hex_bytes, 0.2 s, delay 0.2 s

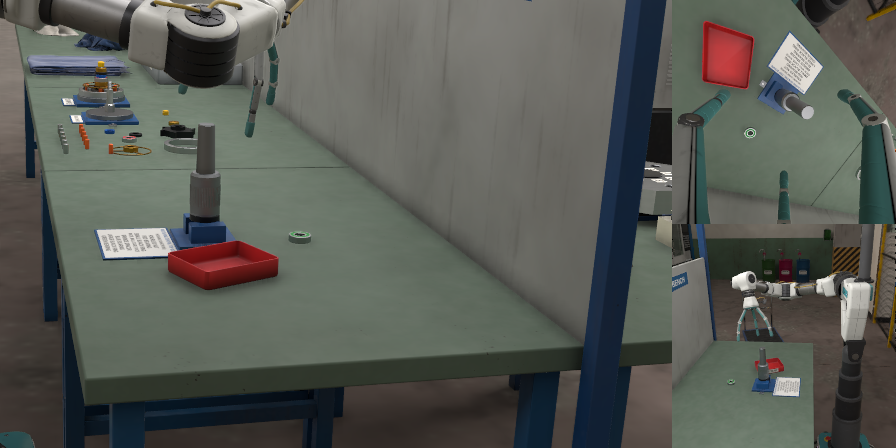R -162 343 1976, -23 95 21, -35 -28 89, 175, tips 0 -96 200, 83 48 200, -83 48 200. Base. Camera 610, 1 27 96, 100 -5 0

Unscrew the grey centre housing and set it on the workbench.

8128E47DF90B79F795000800800800800800800800800800800800800
